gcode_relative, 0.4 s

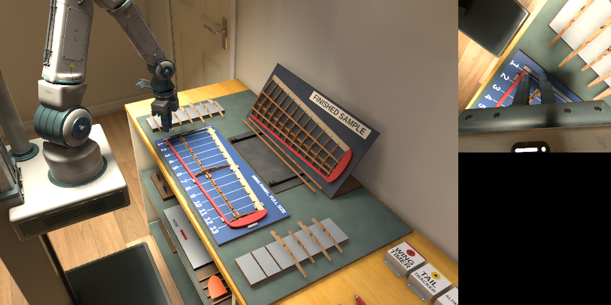R 376 111 75, 0 -1 -100, 70 71 0, 15. Base. Camera 66 -926 801, 37 69 -62, 89 -46 2

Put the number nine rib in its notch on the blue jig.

G91 G1 X-6.6 Y80.9 Z0.9 A0.2 B0.2 C-28.8 S15.0
